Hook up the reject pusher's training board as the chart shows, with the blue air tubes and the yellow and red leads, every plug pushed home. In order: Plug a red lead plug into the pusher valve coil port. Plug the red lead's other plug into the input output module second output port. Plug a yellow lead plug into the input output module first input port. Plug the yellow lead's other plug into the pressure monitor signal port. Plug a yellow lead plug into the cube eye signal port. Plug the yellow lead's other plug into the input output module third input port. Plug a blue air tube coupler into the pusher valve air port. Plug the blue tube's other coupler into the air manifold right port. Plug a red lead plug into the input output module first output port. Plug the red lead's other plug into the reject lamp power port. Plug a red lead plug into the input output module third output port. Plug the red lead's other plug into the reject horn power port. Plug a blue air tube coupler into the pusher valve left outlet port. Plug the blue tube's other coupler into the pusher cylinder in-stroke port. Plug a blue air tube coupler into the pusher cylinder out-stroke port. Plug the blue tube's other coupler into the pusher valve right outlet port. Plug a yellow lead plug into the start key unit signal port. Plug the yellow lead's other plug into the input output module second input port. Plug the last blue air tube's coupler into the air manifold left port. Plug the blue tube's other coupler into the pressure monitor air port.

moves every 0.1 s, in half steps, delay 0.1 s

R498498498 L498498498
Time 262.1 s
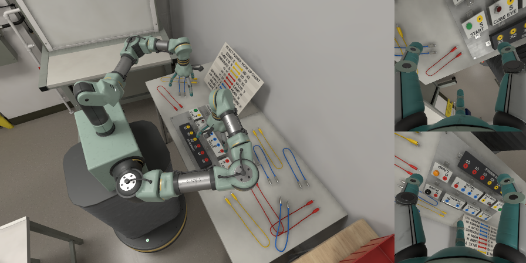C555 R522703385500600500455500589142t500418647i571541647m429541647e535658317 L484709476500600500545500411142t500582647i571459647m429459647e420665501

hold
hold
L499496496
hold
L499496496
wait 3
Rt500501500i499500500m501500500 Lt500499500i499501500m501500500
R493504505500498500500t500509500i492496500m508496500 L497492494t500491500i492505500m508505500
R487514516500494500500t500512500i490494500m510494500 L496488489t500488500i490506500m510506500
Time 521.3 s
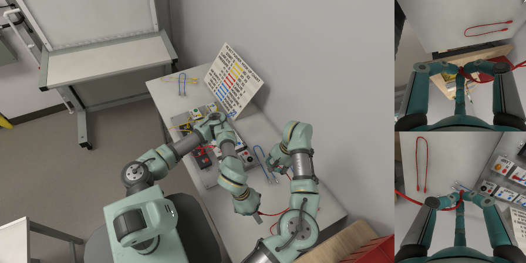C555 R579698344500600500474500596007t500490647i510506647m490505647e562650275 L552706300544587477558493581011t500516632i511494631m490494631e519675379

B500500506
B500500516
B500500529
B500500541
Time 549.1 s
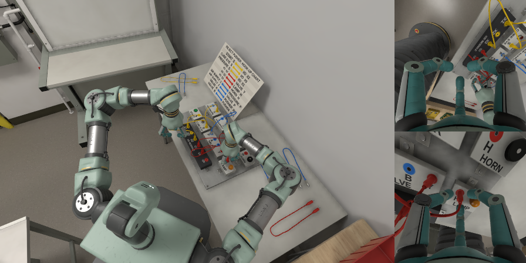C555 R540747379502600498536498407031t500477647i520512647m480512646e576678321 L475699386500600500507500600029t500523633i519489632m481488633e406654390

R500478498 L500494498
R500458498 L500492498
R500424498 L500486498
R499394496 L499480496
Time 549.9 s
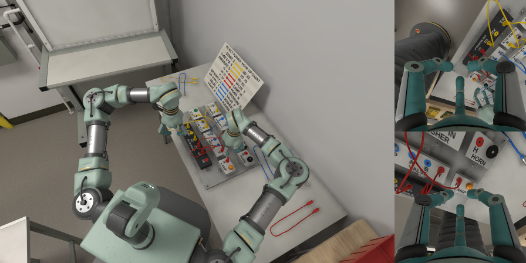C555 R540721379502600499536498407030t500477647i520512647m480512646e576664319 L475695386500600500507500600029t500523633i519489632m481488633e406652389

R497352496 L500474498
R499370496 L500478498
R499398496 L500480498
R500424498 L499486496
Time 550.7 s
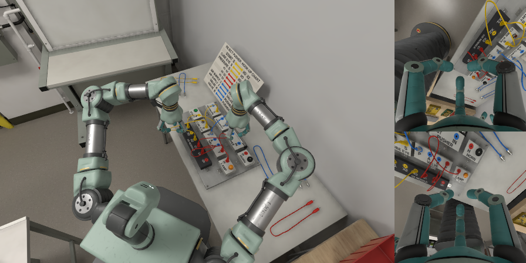C555 R540690379502600498536498407030t500477647i520512647m480512646e570641317 L475690386500600500507500600029t500523633i519489632m481489633e407648388

hold
Rt500498501i502501501m498501501
Rt500483505i514508505m486508505
Rt500462505i533519505m467519505
Rt500452500i543525500m457525500
Rt500460495i537521495m463521495
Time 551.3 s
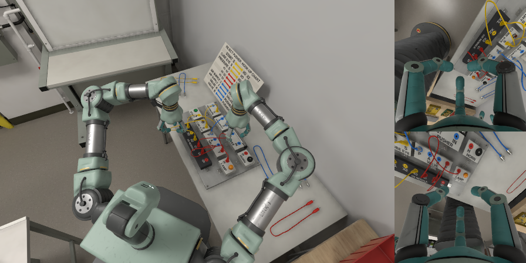C555 R540690379502600498536498407065t500458652i534520652m466520652e570640317 L475690386500600500507500600029t500523633i519489632m481489633e407648388

hold
Rt500490496
Rt500497499
hold
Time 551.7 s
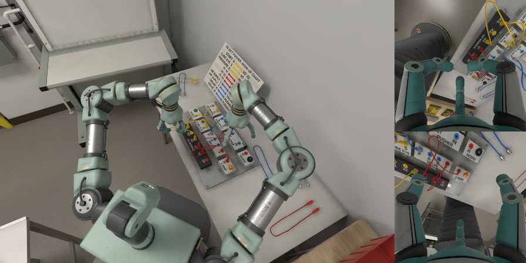C555 R540690379502600498536498407142t500419647i570540647m430540647e570640317 L475690386500600500507500600029t500523633i519489632m481489633e407648388

Li501500501m499500501
Lt500508507i507496507m493496507
Lt500522513i524486515m476487515
Lt500546514i539477514m461477514
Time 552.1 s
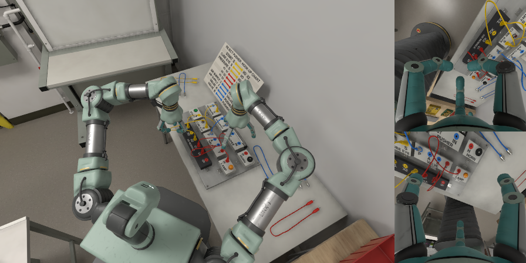C555 R540690379502600498536498407142t500418647i571541647m429541647e570640317 L475690386500600500507500600033t500525635i521488635m479488635e407648388

Lt500544507i538478507m462478507
Lt500534500i529484499m471483499
hold
Lt500507498i507496498
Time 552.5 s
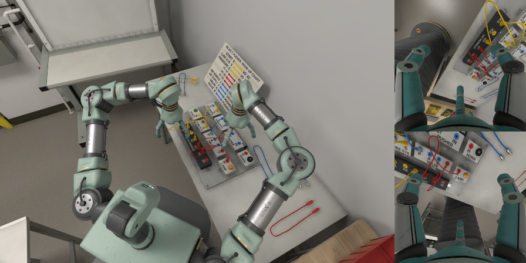C555 R540690379502600498536498407142t500418647i571541647m429541647e570640317 L475690386500600500507500600133t500575648i564463648m436463649e407648388

hold
R501498496t500505500i496498500m504498500 L502494498t500494500i496502500m504502500
R509500492t500512500i490494500m510494500 L506486497t500485500i490506500m510506500
R522506484500498500500i490494500m510494500 L511478494t500488500i490506500
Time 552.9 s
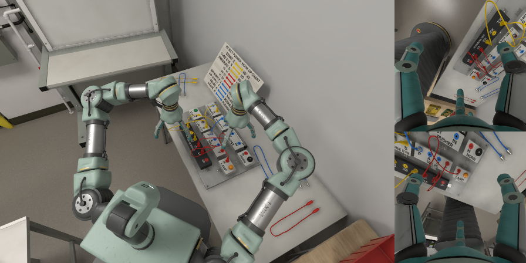C555 R540690379502600498536498407142t500419647i570540647m430540647e570640317 L475690386500600500507500600142t500580647i570460647m430460647e407648388

R548516472t500509499i491495499m509495499 L525478490t500492499i491505499m508505499
R576526457500496500500t500506499i491495499m509495499e558530458 L538484487t500496499i491505499m508505499
R604538444500494502500t500506500i491495500m510494500e573536439 L554496483t500496500i490505500m509505500
R625544434500492502500t500506500i490494500m511494500e580540423 L564506481t500495500i489506500m510506500
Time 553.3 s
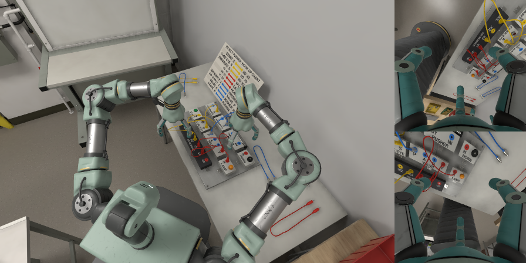C555 R546692376502600498537498407116t500433647i556533647m444533646e575642313 L478687385500600500507500600115t500566646i556468646m443467647e410645388

R634550428500492502500t500507500i489494500m511494500 L570518480t500493500i489506500m510506500
R636550426500492500500t500508500i490494500m511494500 L570524480t500492500i490506500m510506500
R633550425500492500500t500508500i490494499m510494498 L567530478t500492500i490506500m510506500
R633550425500492500500t500508500i490494494m510494493 L565532479t500492500i490506500m510506500
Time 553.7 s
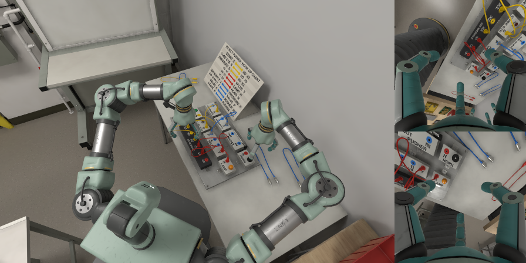C555 R568700365501600499542498409091t500441647i544526647m457525646e588648298 L490689383500600500507500600091t500558646i543475646m455474647e421646388

R633550425500492500500t500509500i490494491m510494490 L566534481t500492500i490506500m510506500
R636550426500492500500t500509500i489494488m511494489 L566536481t500492500i490506500m511506500
R636548426502492500500t500512494i490494491m510494492 L568536480t500488500i490506500m511506500
R634548428502492500500t500512490i491495495m509494496 L566538481t500488500i490506500m511506500
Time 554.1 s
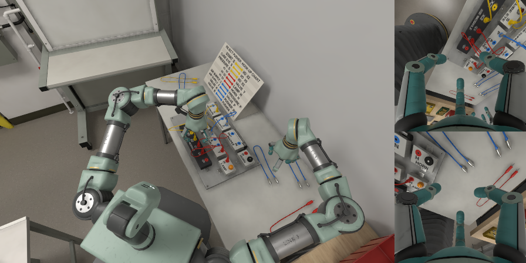C555 R591709353501600499546499411062t500452647i530518637m470517636e597654283 L501695379500600500507500600066t500548647i532482647m467481647e432650388

R634548427500492500500t500512488i492496499m506497499 L566540481t500488500i491505500m510506500
R632550427500490500500t500511492i495497500m504498500 L566542481t500488500i496503500m505503500
R630548427500492500500t500509496 L564542483t500488500i497502500m504502500
R626546432502492500500t500507498 L562540483t500499500i498501499m503502499
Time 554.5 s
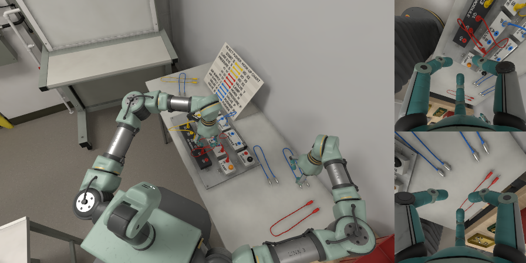C555 R613718341500600500550500413037t500469634i521512633m479512633e601660271 L513702376500600500507500600039t500532647i521488647m478488647e443654386

R613540438502494500500t500499500i499499499m501499499 L556536484t500497498i492504497m508505497
R596536445500494498500t500502498i494496497m507496497 L548530486t500495500i499500500m501500500
R574526457500494498500t500504500i499500500m501500500 L534524488t500495499i497502499m504502498
R552518469t500506498i496498498m504498498 L523518490t500492498i492505497m508505496
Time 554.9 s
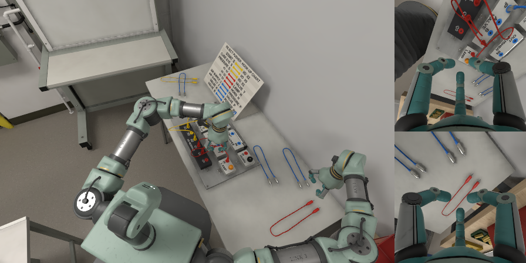C555 R633725330499600500554501416030t500473633i518510632m482511632e603664266 L523709374500600500507500600027t500526646i517490645m484491645e453658383

R530508483t500502500i503502501m497501501 L511510496t500499501i502499501m497498501
R513502492m497501501 L506504497t500498500i499501500m501500500
Lt500502502i506496503m493496503
Rt500500501
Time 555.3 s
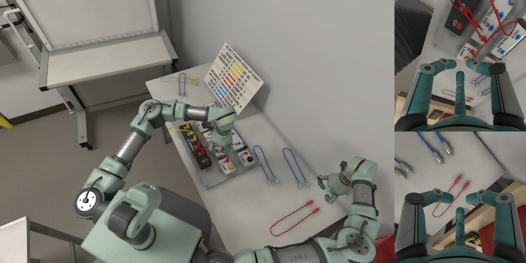C555 R641728326500600500555500417027t500477632i518511632m482510632e603666266 L527712373500600500507500600022t500521646i516491645m485491645e456660382

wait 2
Li501500500
hold
R494496499 L494496499
hold
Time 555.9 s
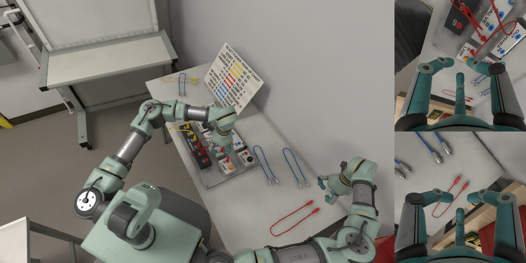C555 R641728326500600500555500417029t500477633i520511632m481511632e603666266 L527712373500600500507500600029t500522647i520489647m481489647e457660382

hold
hold
R496498499 L496498499
R496508499500502500500
R493524497500506500500
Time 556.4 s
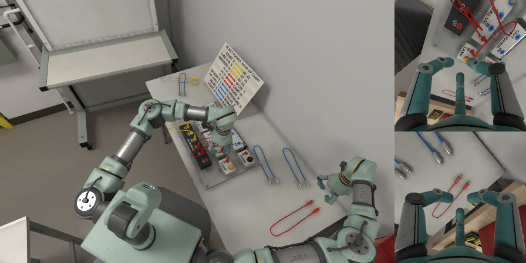C555 R641729326500600500555500417029t500477633i520511632m481511632e603666266 L526711373500600500507500600029t500522647i520489647m481489647e456660382

R491552495500512500500
R491578493500518500500
R490602491500518500500
R490612491502518500500
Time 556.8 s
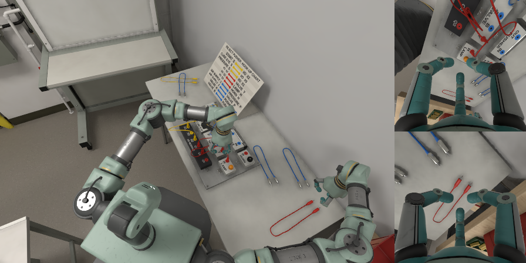C555 R640738326500600500549500413029t500477633i520511632m481511632e603669266 L526712373500600500507500600029t500522647i520489647m481489647e456660382

R491610493
R493598495
R495582497
R495566497
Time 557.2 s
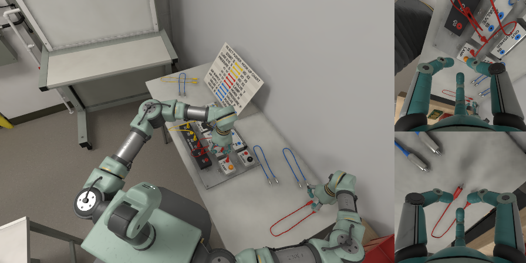C555 R639756325500600500544500410029t500477633i520511632m480511632e603678266 L526712373500600500507500600029t500522647i520489647m481489647e456660382

R496548499
R496532499
hold
R496504499
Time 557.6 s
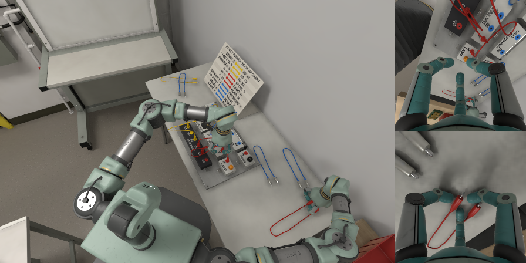C555 R639765325500600501544501410029t500478633i519511632m481511632e603683267 L526712373500600500507500600029t500522647i520489647m481489647e456660382

hold
Rt500504500i497498500m503498500
Rt500505500
Ri496498501m504498501
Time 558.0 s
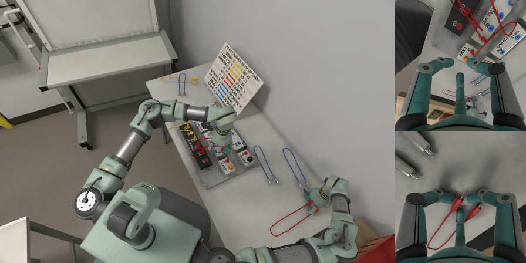C555 R639765325500600501543501410025t500480632i518511632m482510632e603684267 L526712373500600500507500600029t500522647i520489647m481489647e456660382

Rt500503501i497498501m503498501
R497500496t500503501i497498501m503498501
Rt500498500i496498500m499500500
Rt500499500i499500500m501500500
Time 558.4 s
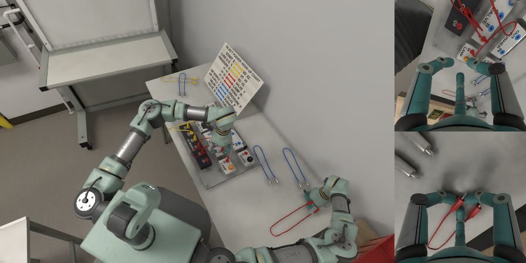C555 R639765325500600501544501410018t500484633i515509633m485509632e603684267 L526712373500600500507500600029t500522647i520489647m481489647e456660382

Rt500503498i496498497m505498497
Rt500507496i494496495m509495495
Rt500508496i492494494m509494494
Rm506495496
